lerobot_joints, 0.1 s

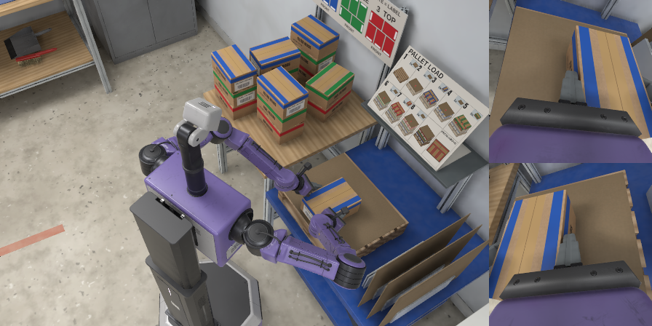R joints 101 77 38 123 -18 54 101, 506 -341 63, 80 -7 -60, -18 -97 -13, 0. L joints 85 -7 59 74 15 45 92, 562 -190 61, 65 -45 -61, -49 -86 12, 0. Torso joints 684. Base. Camera -465 -655 1705, 45 39 -80, 64 -77 -2
{"right_j1.pos": 100.6, "right_j2.pos": 76.8, "right_j3.pos": 38.4, "right_j4.pos": 123.5, "right_j5.pos": -17.8, "right_j6.pos": 53.9, "right_j7.pos": 101.2, "right_grip.pos": 0, "left_j1.pos": 85.1, "left_j2.pos": -7.3, "left_j3.pos": 58.5, "left_j4.pos": 73.7, "left_j5.pos": 15.0, "left_j6.pos": 44.7, "left_j7.pos": 91.8, "left_grip.pos": 0, "t1.pos": 683.7, "forward.pos": 0.0, "left.pos": 0.0, "turn_left.pos": 0.0}

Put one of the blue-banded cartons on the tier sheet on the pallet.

{"right_j1.pos": 98.9, "right_j2.pos": 74.9, "right_j3.pos": 38.9, "right_j4.pos": 122.0, "right_j5.pos": -19.6, "right_j6.pos": 52.1, "right_j7.pos": 104.6, "right_grip.pos": 0, "left_j1.pos": 83.3, "left_j2.pos": -7.9, "left_j3.pos": 59.2, "left_j4.pos": 72.3, "left_j5.pos": 13.2, "left_j6.pos": 42.6, "left_j7.pos": 92.9, "left_grip.pos": 1, "t1.pos": 684.0, "forward.pos": 0.0, "left.pos": 0.0, "turn_left.pos": 0.0}
